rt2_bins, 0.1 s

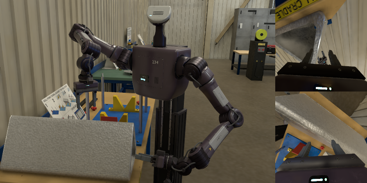R 421 -181 300, 1 0 -100, 93 -38 1, 70. L 377 122 106, 36 -93 6, 85 35 39, 52. Base. Camera 1249 769 715, -77 -58 -27, -61 79 2

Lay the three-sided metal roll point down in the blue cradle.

0 128 128 128 128 128 128 93 124 123 129 133 124 137 135 128 128 128
